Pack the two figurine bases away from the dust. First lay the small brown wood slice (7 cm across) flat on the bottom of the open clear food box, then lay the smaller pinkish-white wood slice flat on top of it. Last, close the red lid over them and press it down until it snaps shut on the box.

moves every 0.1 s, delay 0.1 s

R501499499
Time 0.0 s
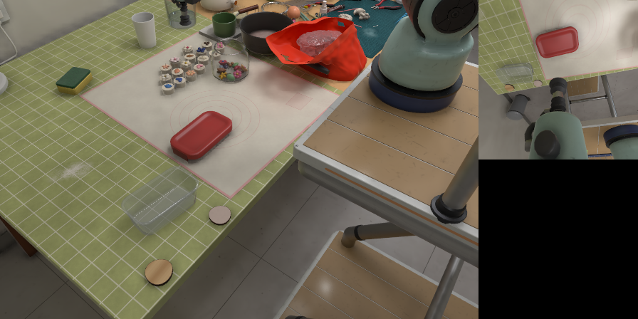C547 R473599443500600500560500580040e538485421

R501502493
R499507484
R498512473
R497517462
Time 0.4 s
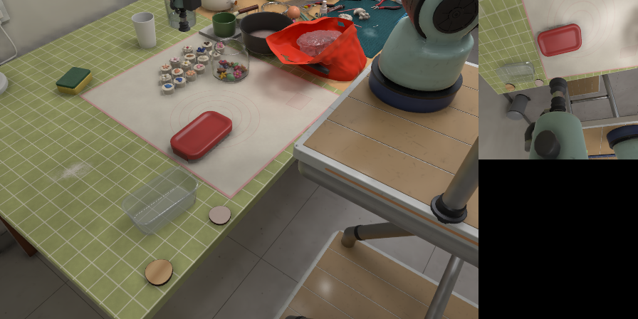C547 R472603434500600500560500580040e536486418

R496520455
R496521453
R496522452
R496522452
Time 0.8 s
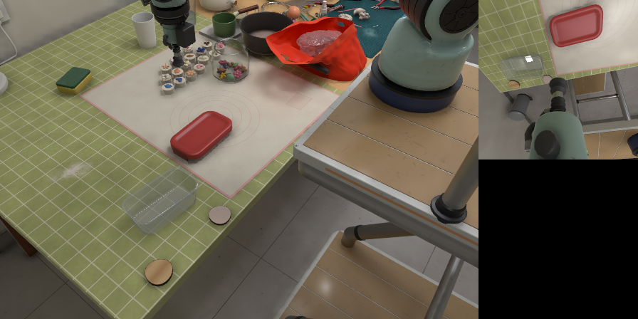C547 R470612416501600500560500580040e530490408

R496522453
R496522453
R495522452
R496521453
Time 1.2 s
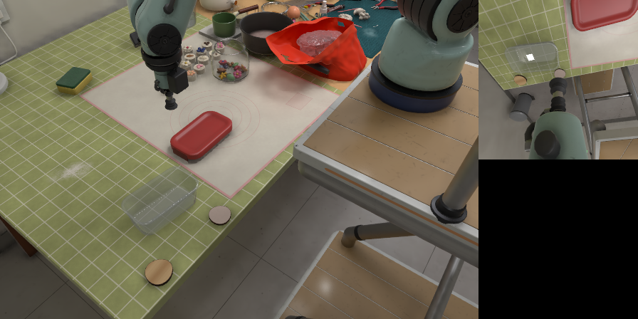C547 R468622395501600500560499580040e524498396

R496521453
R496522453
R496522453
R496521454
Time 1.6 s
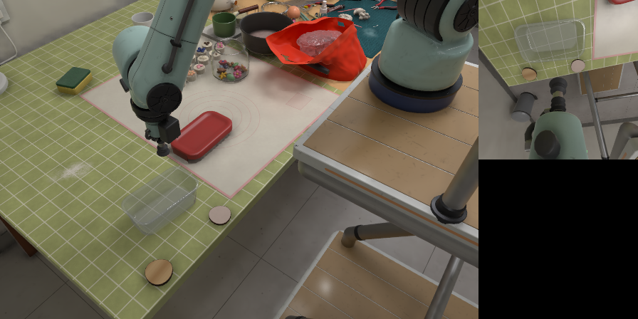C547 R465632374501600500560499580040e520507382

R496522454
R496523454
R496526456
R497531459
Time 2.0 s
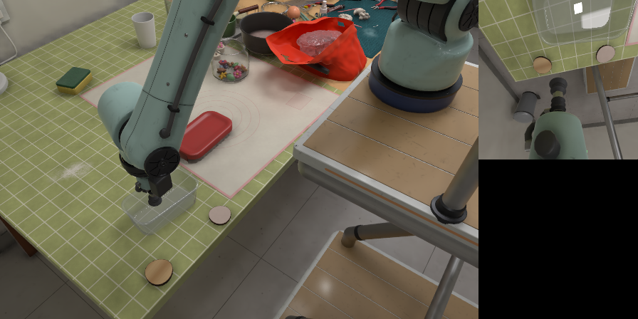C547 R463644353501600500560499580040e517519369

R498536466
R498540475
R499536486
R501528495
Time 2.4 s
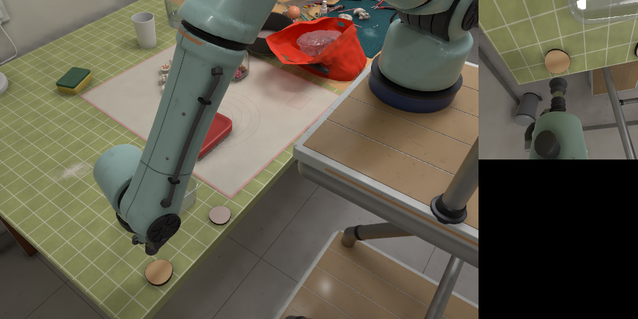C547 R461661342501600500560499580040e513535360

R501516500
R501505500
hold
hold
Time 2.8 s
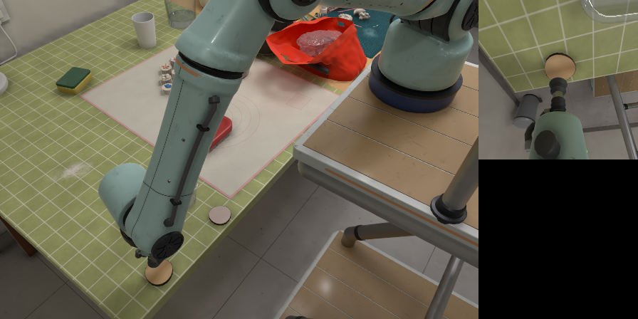C547 R461665341500600500560500580040e512539359

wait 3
R502498501
hold
R501498501
hold
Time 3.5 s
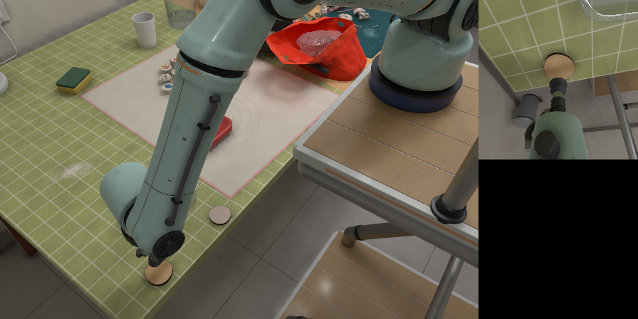C547 R462665342500600500560500580040e512538359

hold
R501508500
R501516501500500500460
R502519501
R502518500
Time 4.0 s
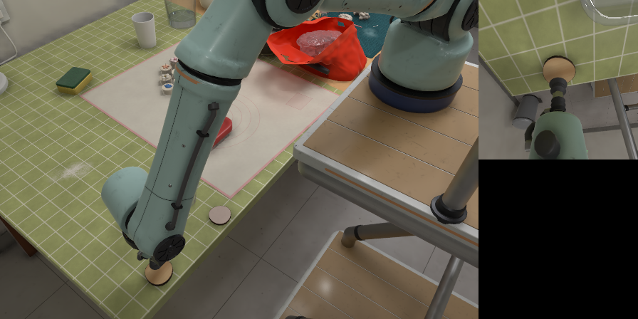C547 R462670342500600500560500580040e511543358

R501514500
R501509501
R501504500
hold
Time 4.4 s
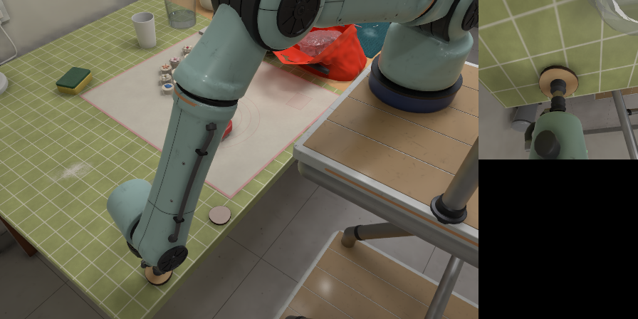C547 R462675342500600500560500580000e510547357

hold
R501496500
R501490500
R500479501
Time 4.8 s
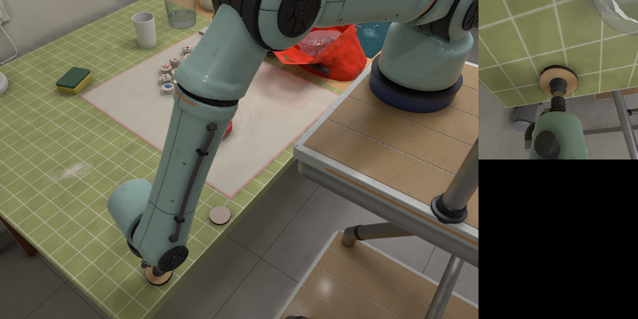C547 R462674342500600500560500580000e510545358

R500468502
R500460508
R500457516
R499462528
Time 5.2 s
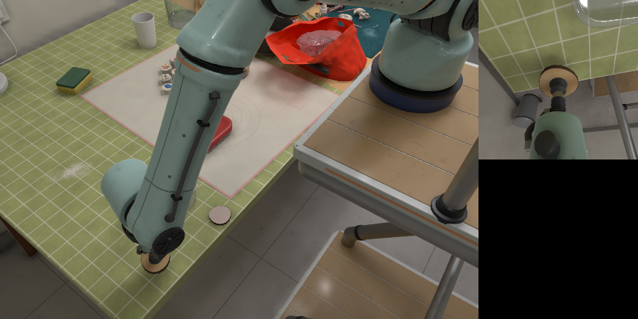C547 R462660345500600500560500580000e514531362

R498472537
R498484544
R498494548
R497500547
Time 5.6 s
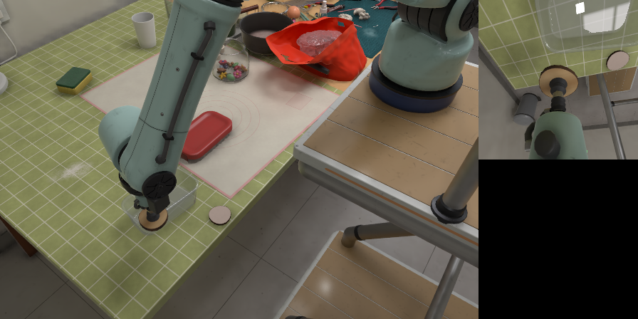C547 R461650362500600500560500580000e512522374

R497504543
R499508531
R500510519
R500506509
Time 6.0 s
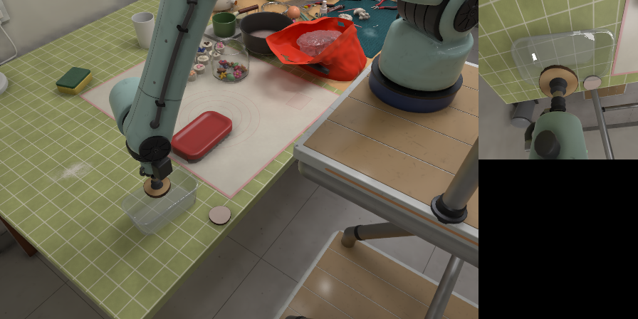C547 R460652378500600500560500580000e508523381

hold
hold
hold
hold
hold
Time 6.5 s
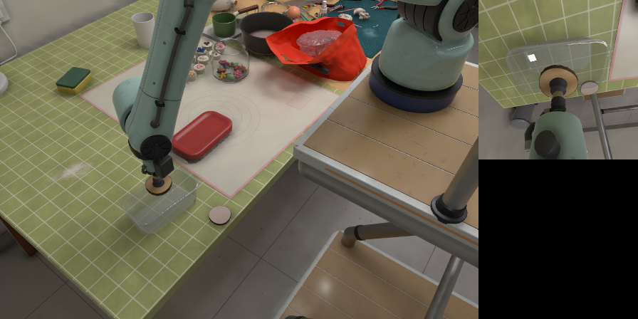C547 R460653380500600500560500580000e507523382

R500500498
hold
hold
hold
R501509501
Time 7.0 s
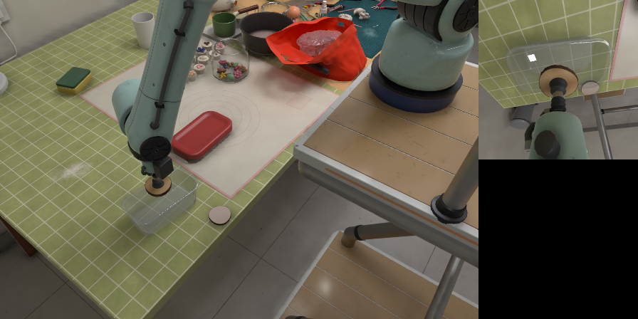C547 R459654379500600500560500580000e507523381

R501520501500500501500
R501530501
R501535500
R501531500
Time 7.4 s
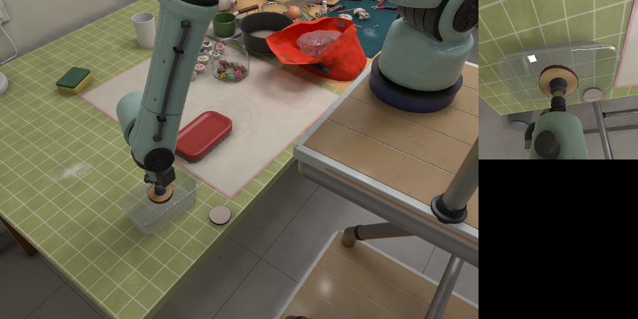C547 R460664380500600500560500580000e503533379

R500523500
R501515500
R501510500
hold
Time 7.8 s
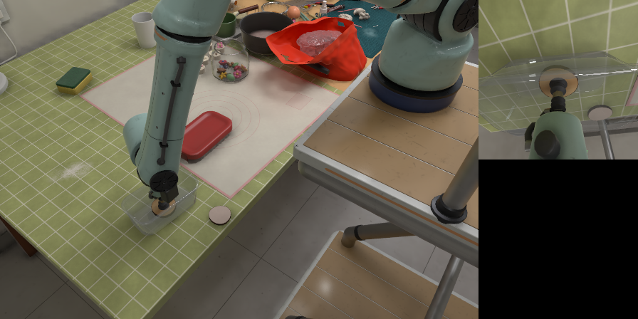C547 R460674380500600500560500580000e500540378

hold
hold
R501501500500500500530
hold
hold
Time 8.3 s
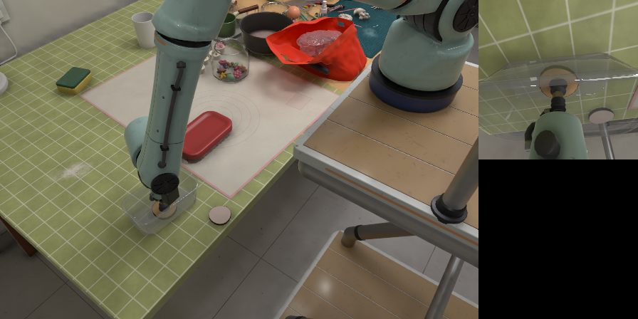C547 R460674380500600500560500580000e500540378

hold
hold
hold
R501496500
R501490500
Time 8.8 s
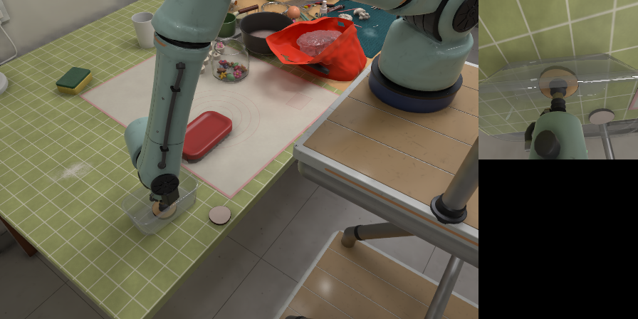C547 R460675380500600500560500580040e500540378

R501482500
R502471500e508476507
R508463499
R515459498
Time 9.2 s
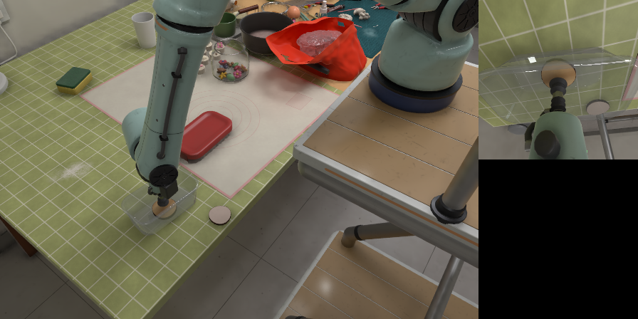C547 R460665380500600500560500580040e504530380

R526463497
R537474495
R544488494
R546501494
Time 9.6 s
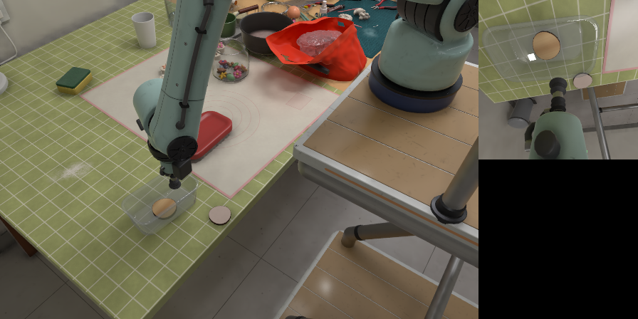C547 R476652377499600500560500580040e514516377

R541513495
R531525496
R520529498
R510525499
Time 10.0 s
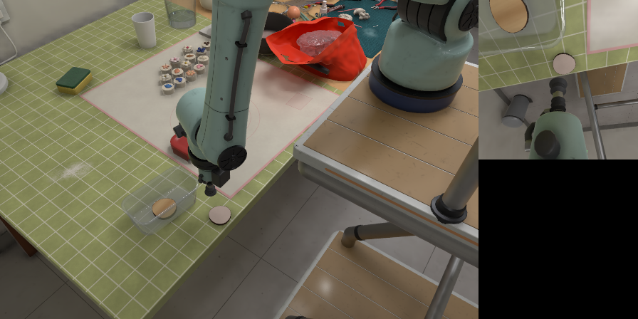C547 R489661376500600500560500580040e514522370

R504515500
R502506500
hold
hold
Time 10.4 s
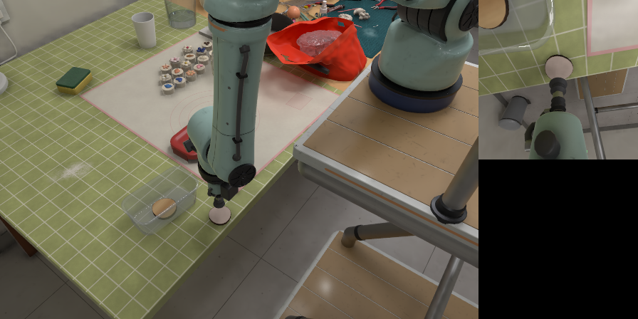C547 R490666376500600500560500580040e513525369

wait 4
R500499501
hold
hold
hold
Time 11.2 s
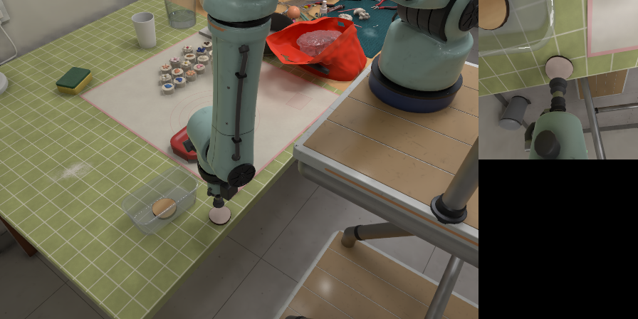C547 R490666376500600500560500580040e513525369

R502507500
R502516500500500500460
R501519500
R501517500
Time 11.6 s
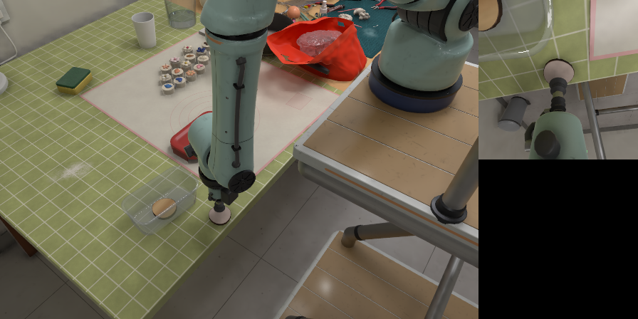C547 R490673376500600500560500580000e510531368

R501513500
R501509501
R501504500
R501501500
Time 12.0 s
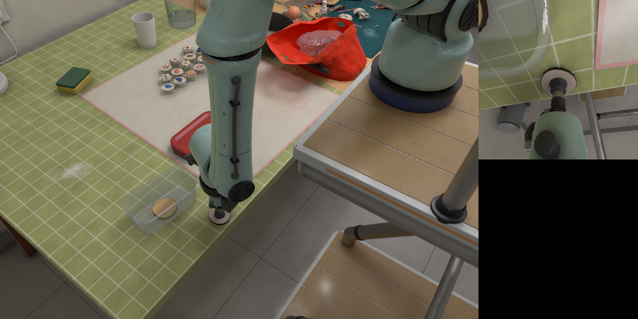C547 R490676376500600500560500580000e509535367

hold
hold
R501495500
R501488500
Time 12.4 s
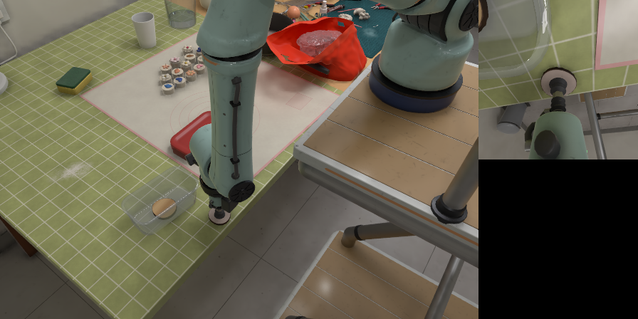C547 R490675376500600500560500580000e509534367

R500475500
R497463501
R490456501
R482454502
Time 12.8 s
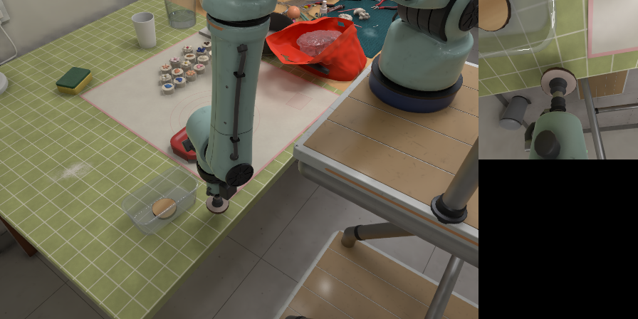C547 R487658376500600500560500580000e514521371

R469464503
R457477505
R452491506e484506521
R454501505
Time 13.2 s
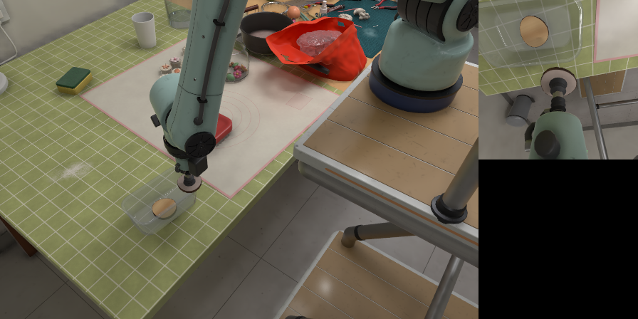C547 R468650379500600500560500580000e513516380

R465508504
R479511502
R491507501
hold
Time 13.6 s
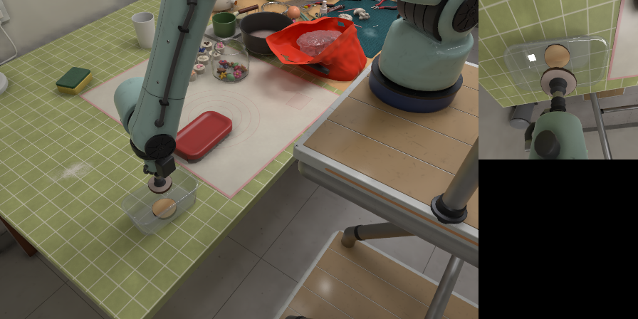C547 R460654380500600500560500580000e507523382

hold
hold
R501509499
R501519499
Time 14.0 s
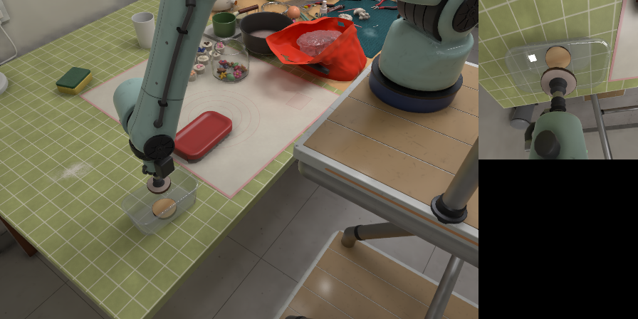C547 R460655380500600500560500580000e506524382

R501528499
R500532500
R500528500
R501521500
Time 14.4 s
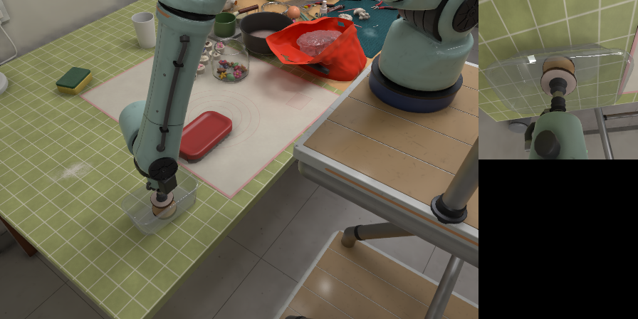C547 R460668380500600500560500580000e502535380

R501514500
R501510500
hold
hold
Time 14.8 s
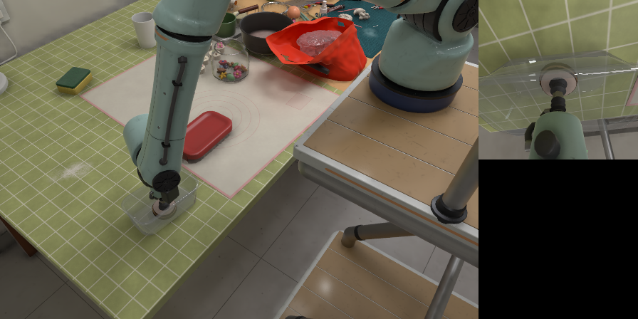C547 R460673379500600500560500580000e500539379

hold
R501500500500500500530
hold
hold
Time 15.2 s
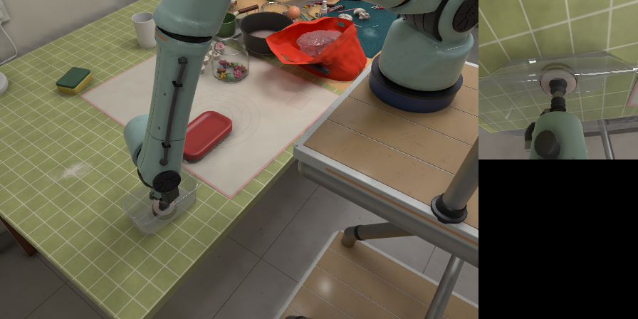C547 R460673379500600500560500580040e500539379

hold
R500498500
R500492500
R501484500
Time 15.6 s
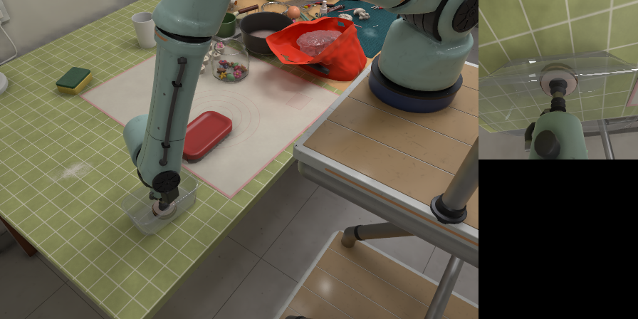C547 R460672379500600500560500580040e501538379

R502472503
R504461509
R507459521
R511464534
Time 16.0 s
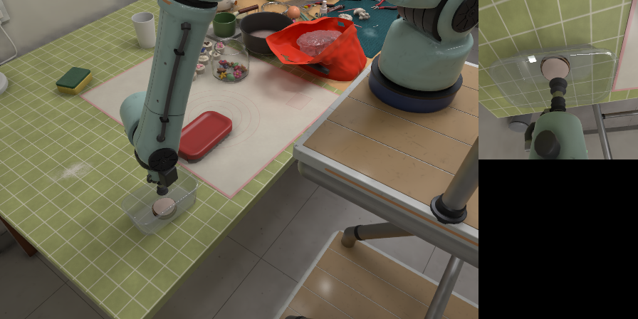C547 R462655386499600500560500580040e505525384

R514477543
R515489549
R515495551
R516498552
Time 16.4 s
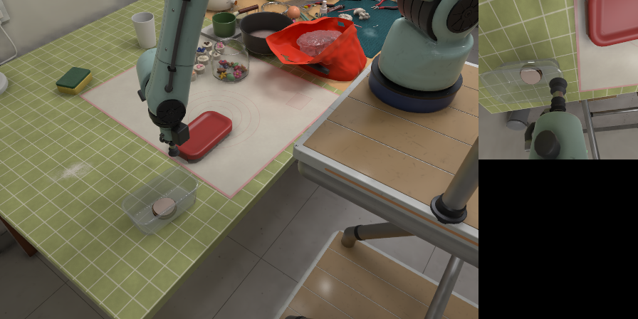C547 R467651405500600500560500580040e506516398

R516499552
R516501551
R516505549
R514510545
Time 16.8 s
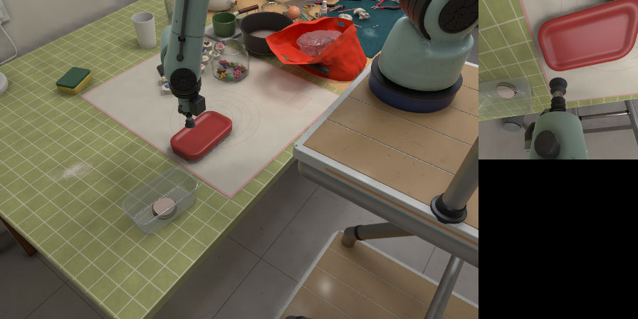C547 R474652428500600500560500580040e505515414

R510515531
R506516517
R503510507
hold
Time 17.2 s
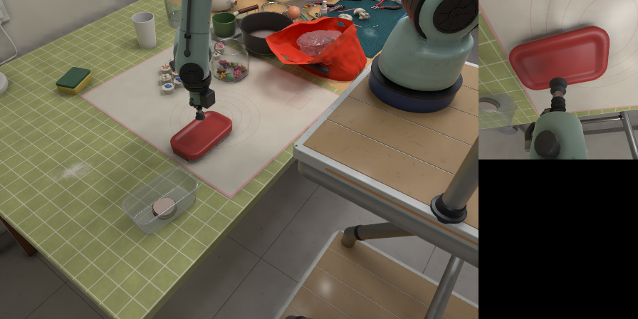C547 R477659437500600500560500580040e502520421

hold
hold
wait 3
R500499498
hold
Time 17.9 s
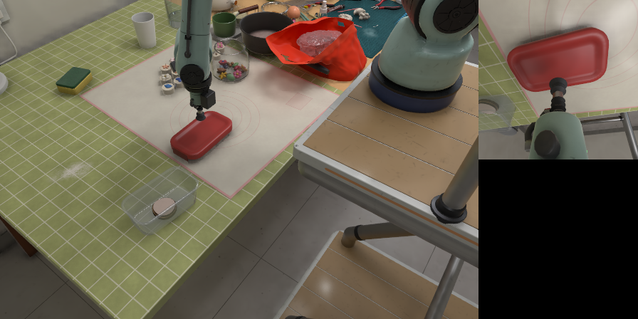C547 R477659437500600500560500580040e502520421

hold
hold
R501509500
R501519500500500500460
R501523500
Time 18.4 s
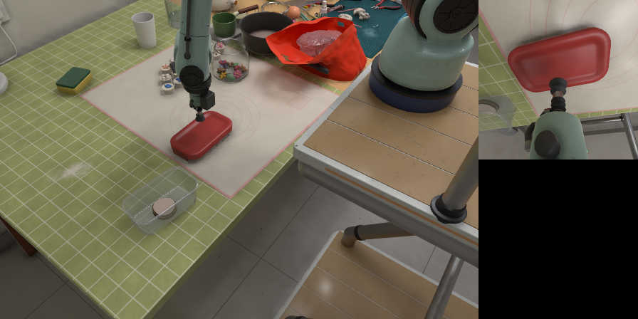C547 R477663437500600500560500580040e500524420

R502522500
R501517500
R500511500
R501505499
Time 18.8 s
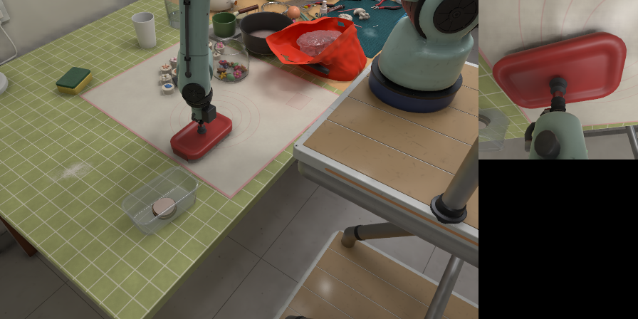C547 R477671437500600500560500580040e496531420

hold
hold
hold
R501500500
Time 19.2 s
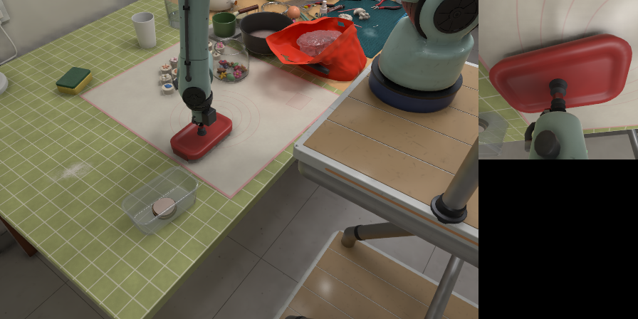C547 R477672437500600500560500580000e496531420

hold
hold
R501494500
R501488500
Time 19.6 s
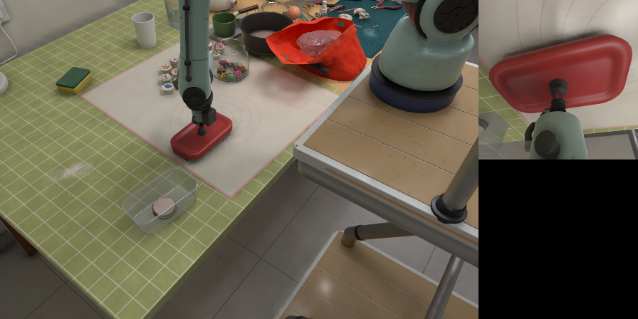C547 R477671437500600500560500580000e496531420

R500478499
R500469497500501500500
R497461490500502500500
R495459482500503500500
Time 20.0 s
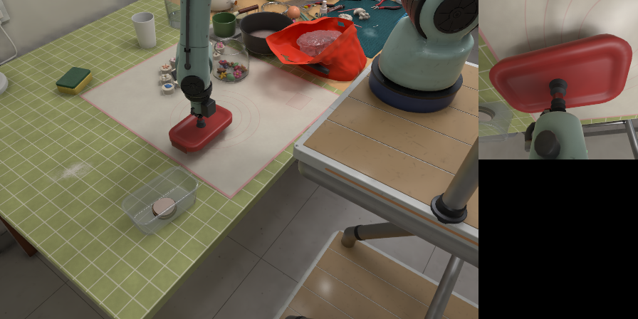C547 R477661436500600500561500579000e502520419

R492465471e519473483
R490474462500502499500e514482477
R488485457500503499500
R487494454500503500500
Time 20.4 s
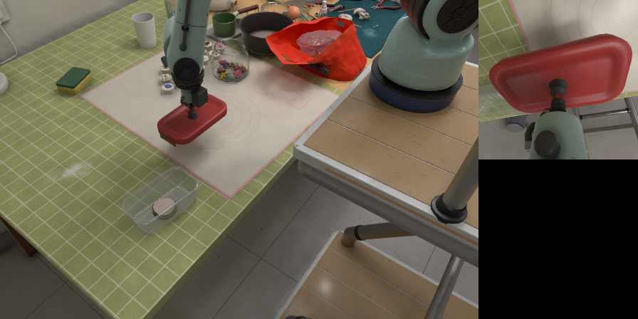C547 R472647422500600500564500577000e508511408

R486498452
R486499452500502501500
R487500453500503500500
R487501453499502500500
